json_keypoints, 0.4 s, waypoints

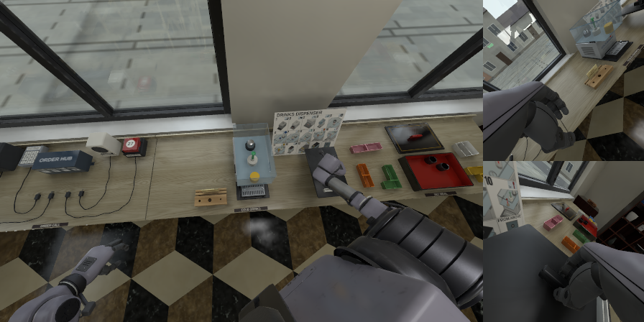R 180 -623 124, 0 0 -100, -41 -91 0, 12, tips 15 31 124, 21 58 126, 5 57 125, -12 43 56, -28 40 51. L 390 391 304, 0 1 -100, -71 71 0, 32, tips 15 -23 125, 23 -70 125, 5 -70 125, -11 -40 66, -27 -38 60. Base. Camera 208 -33 997, 32 -22 -92, -57 -82 0
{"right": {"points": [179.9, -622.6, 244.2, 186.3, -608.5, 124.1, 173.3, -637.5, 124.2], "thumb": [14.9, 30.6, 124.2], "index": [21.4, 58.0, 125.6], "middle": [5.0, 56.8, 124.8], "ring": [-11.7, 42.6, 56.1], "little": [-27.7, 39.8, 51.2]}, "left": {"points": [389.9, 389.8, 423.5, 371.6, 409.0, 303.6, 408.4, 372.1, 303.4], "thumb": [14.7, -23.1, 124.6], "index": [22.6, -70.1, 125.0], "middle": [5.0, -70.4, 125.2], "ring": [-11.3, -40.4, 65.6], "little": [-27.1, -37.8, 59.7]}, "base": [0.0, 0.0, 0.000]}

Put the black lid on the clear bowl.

{"right": {"points": [180.0, -622.9, 245.3, 184.1, -614.3, 125.2, 175.9, -632.5, 125.3], "thumb": [19.1, 62.8, 110.4], "index": [19.5, 40.2, 118.0], "middle": [5.0, 41.8, 116.9], "ring": [-11.6, 42.6, 56.0], "little": [-27.5, 39.9, 51.2]}, "left": {"points": [389.9, 389.6, 423.5, 371.7, 408.7, 303.6, 408.6, 371.8, 303.4], "thumb": [14.6, -22.8, 124.6], "index": [22.5, -70.2, 124.9], "middle": [5.0, -70.1, 125.2], "ring": [-11.5, -40.6, 65.5], "little": [-27.4, -38.0, 59.5]}, "base": [1.6, 11.9, -0.013]}
